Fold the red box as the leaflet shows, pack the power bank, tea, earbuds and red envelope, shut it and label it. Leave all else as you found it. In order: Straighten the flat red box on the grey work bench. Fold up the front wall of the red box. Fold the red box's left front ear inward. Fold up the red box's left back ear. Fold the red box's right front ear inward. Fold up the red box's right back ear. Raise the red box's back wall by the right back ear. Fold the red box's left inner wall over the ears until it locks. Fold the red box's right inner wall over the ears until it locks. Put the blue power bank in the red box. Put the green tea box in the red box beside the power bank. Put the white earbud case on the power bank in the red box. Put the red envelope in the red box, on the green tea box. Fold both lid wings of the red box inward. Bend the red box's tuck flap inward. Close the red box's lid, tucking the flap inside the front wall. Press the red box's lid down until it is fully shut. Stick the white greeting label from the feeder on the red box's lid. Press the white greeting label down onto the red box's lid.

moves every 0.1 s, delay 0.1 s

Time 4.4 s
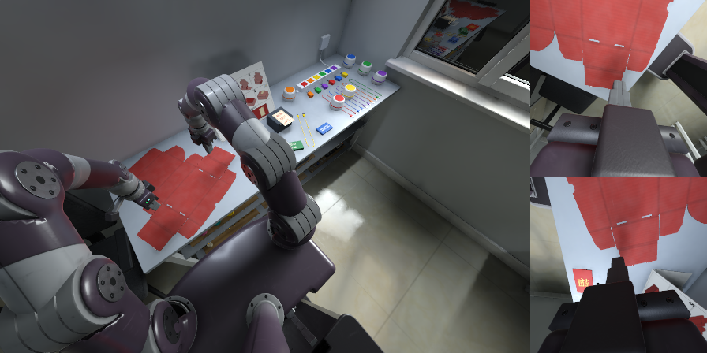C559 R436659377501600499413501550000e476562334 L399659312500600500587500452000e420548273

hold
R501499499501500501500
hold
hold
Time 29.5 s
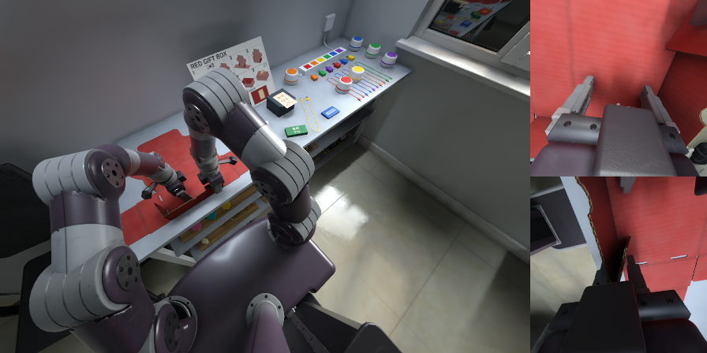C559 R449667336495600496439500579030e479550317 L414674334508600506561500421085e424565288

R498500502500500501490
R500500500500500501530
R503499499
R507498502
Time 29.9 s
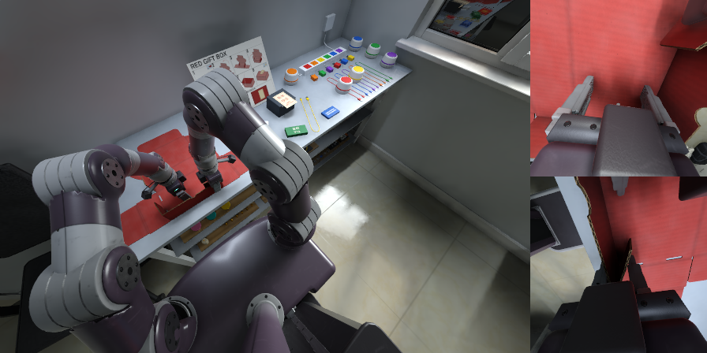C559 R448667337494600496439500579047e479550318 L414674334508600506561500421085e424565288

R519497512
R530497523
R529497530500504499500
R521498532500509499500
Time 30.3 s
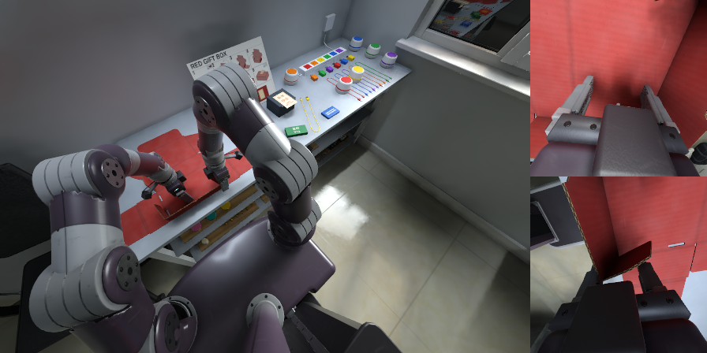C559 R456666342494600496439500579060e484548321 L415674334508600506561500421085e425565288

R509498533499520500500
R498497532499531500500
R491498533499536500500
R486499532499536500500
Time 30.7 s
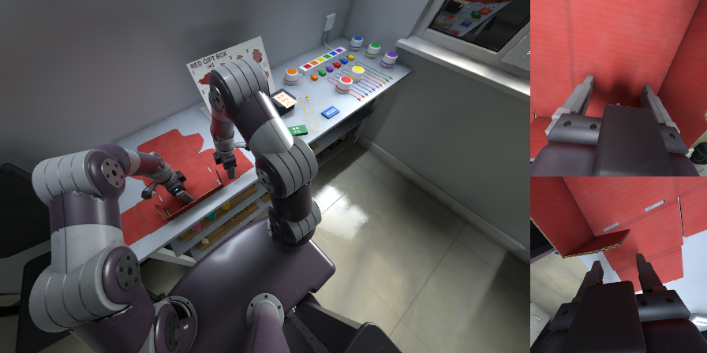C559 R460665356493600496464501593060e488550327 L414674334507600506561500421085e424564288

R483499531499536501500
R480500530499536501500
R477502528499536501500
R474504526499536501500
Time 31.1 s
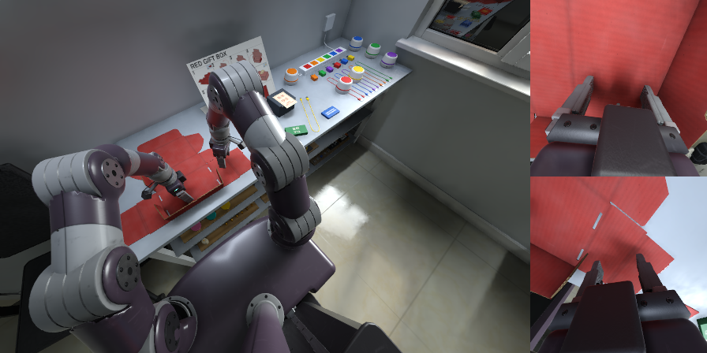C559 R453665370491600498518503598060e485555334 L414674334507600506561500421085e424564288

R472505524499537501500
R472506523499535501500
R476512520499528501500
R481518515500519501500
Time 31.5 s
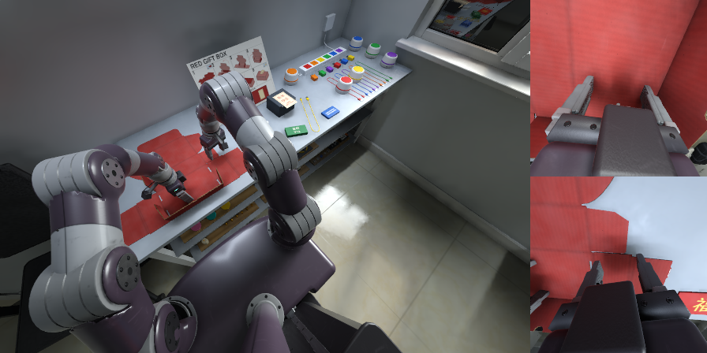C559 R441667381490600501567506574060e479564339 L414674334507600506561500421085e425564288

R489519508500510501500
R496516502
R500509500501500501500
hold
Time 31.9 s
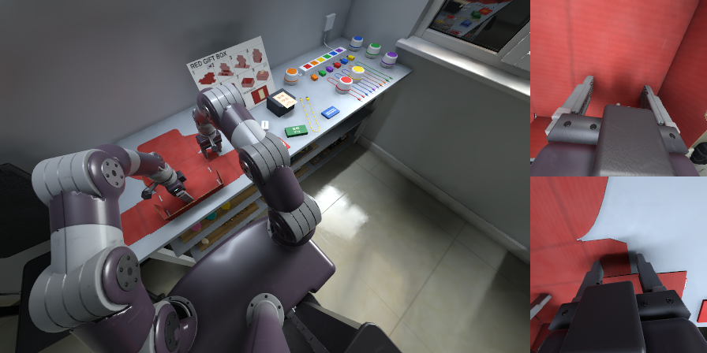C559 R436675385490599502579507561060e475572343 L415674334507600506561500421085e425564288

hold
R496502495
R492501492
R492496493
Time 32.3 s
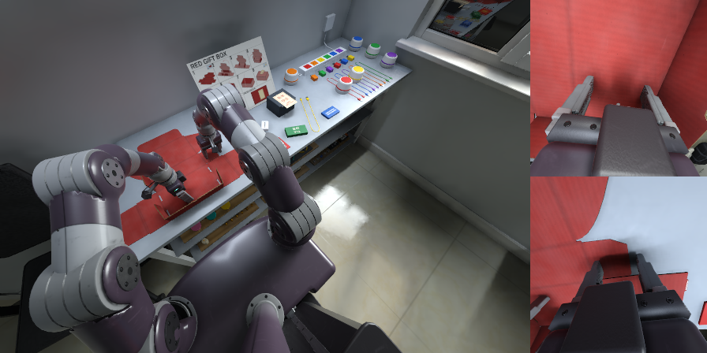C559 R436675385490599503579506561062e474572342 L414674334507600506561500421085e424565288

R495490496
R497484497
R497482497
R494481495
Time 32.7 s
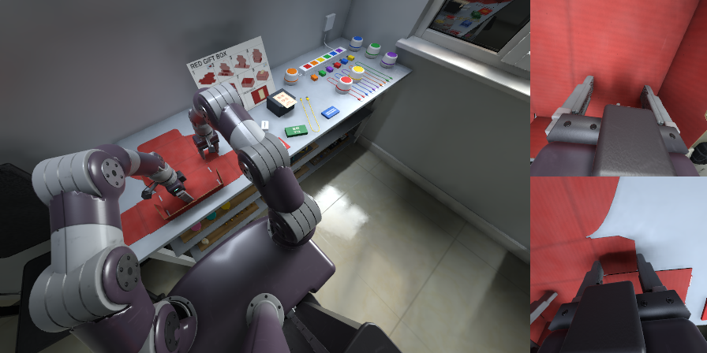C559 R433671383489599503579506561060e474570340 L415674334507600506561500421085e425564288

R492481493
R490482492
R487483490
R485486489
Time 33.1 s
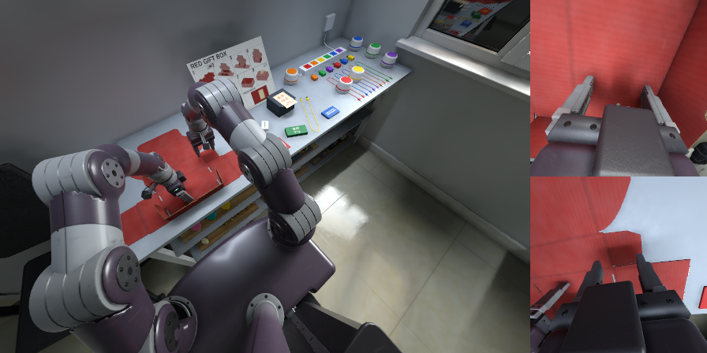C559 R430663380489599503579507561060e474565337 L414674334508600506561500421085e425564288

R485489488
R483492487
R482495486500500500474
R486499489
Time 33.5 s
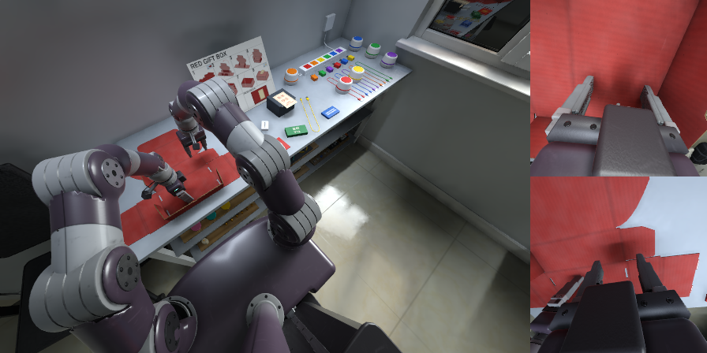C559 R423659375489599503579506561060e471563333 L414674334508600506561500421085e425564288

R490503492
R489506492
R486509490
R484512491501500501500
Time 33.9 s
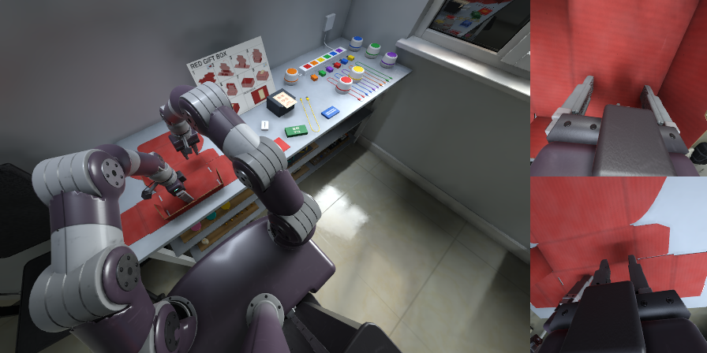C559 R418660370490599503579506561034e468564331 L414674334508600506561500421085e425564288

R483515494502500503500
R486518498503499503500
R491520501503500503500
R496519502503500502500
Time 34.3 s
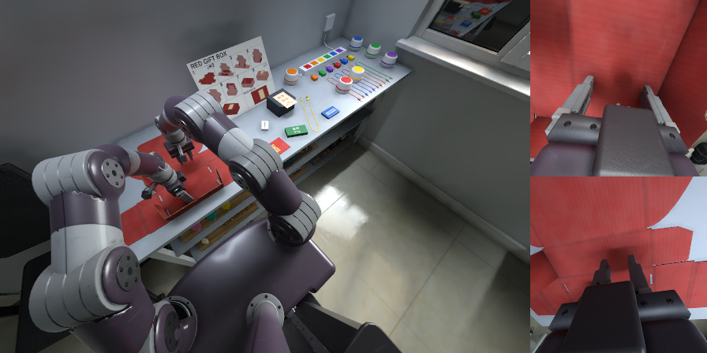C559 R411666368487599506578507562034e464569330 L415674334508600506561500421085e425564288

R500516503
R501509502501500501500
R501501501
R504490503
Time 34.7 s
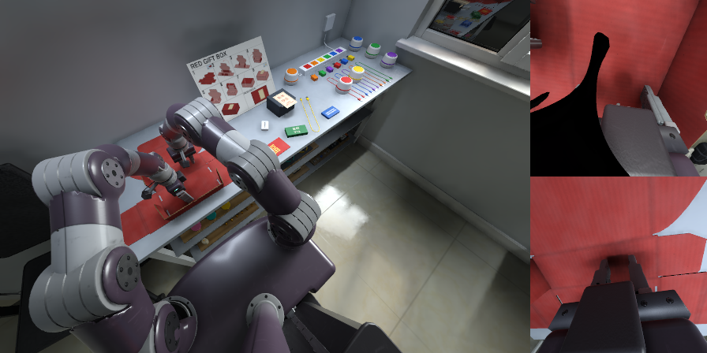C559 R410673369485599508578507562034e462573331 L415674334508600506561500421085e425564288

R507480507501500501500
R512477512
R517480516501500500500
R521489524501500496500
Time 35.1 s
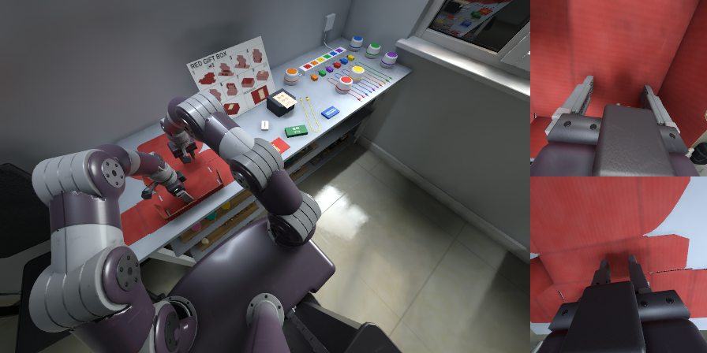C559 R413666372484598509578507562034e466568331 L415674334508600506561500421085e425564288

R523501528501501492500
R514513522501501494500
R505520513501500497492
R500517506
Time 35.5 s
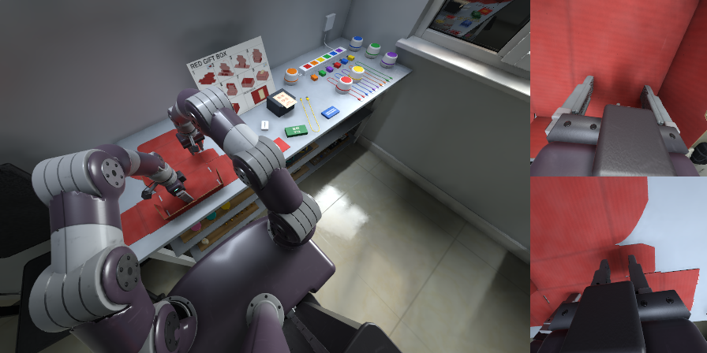C559 R421666382491599511579501561034e468570336 L414674334507600506561500421085e425564288

R499509501
hold
hold
hold
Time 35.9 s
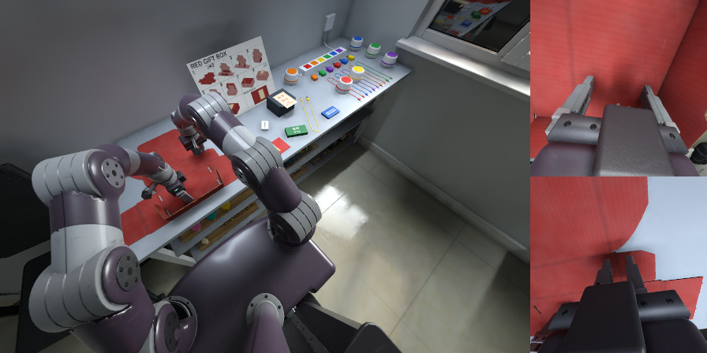C559 R421671384492599511579500562026e467574338 L415674334508600506561500421085e425564288

R500500500500500500480
hold
hold
hold
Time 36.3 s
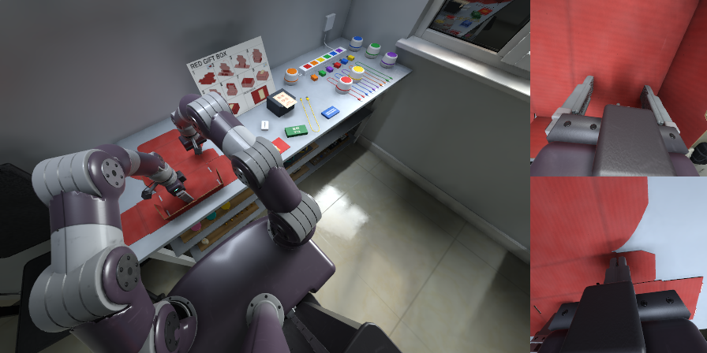C559 R421671384492599511579500562003e467574338 L415674334508600506561500421085e425564288

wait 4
R514498500495500501540
R528497501491500503540
R534502502494500502540
R531508501498500500519
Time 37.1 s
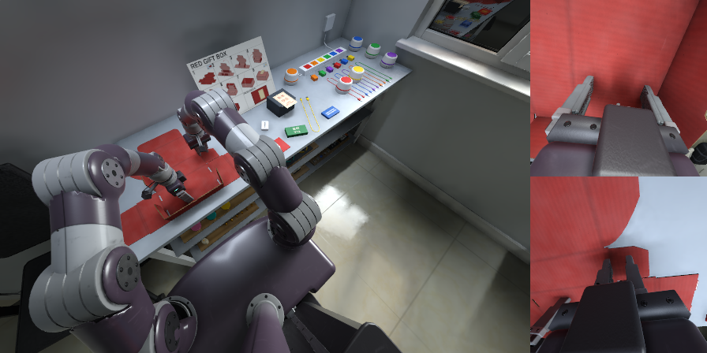C559 R427670384490599505579505561041e471572340 L415674334508600506561500421085e425564288

R519512500
R506514500
R501510500500500500500
hold
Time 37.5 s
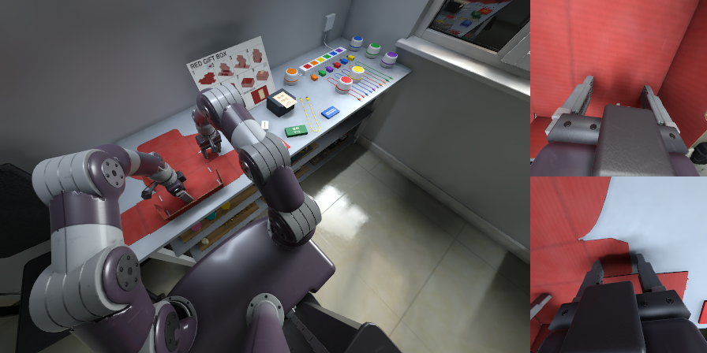C559 R436675384489599503579507561060e474572342 L414674334507600506561500421085e424564288

hold
R495502496
R491500493
R492495493
